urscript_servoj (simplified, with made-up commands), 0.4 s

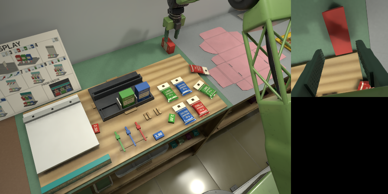R joints 15 49 79 0 53 -9, 969 -250 91, 0 0 -100, -11 -99 0, 58. Torso joints 554. Base. Camera 324 420 806, 45 -36 -82, -57 -82 5
servoj([0.2686, 0.8503, 1.3711, 0.0012, 0.9242, -0.1584])
rq_move(114)
set_torso([0.554])
set_base([0.000, 0.000, 0.0000])

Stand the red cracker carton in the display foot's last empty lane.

servoj([0.2723, 0.8560, 1.3645, -0.0012, 0.9196, -0.1603])
set_base([0.000, 0.000, 0.0001])
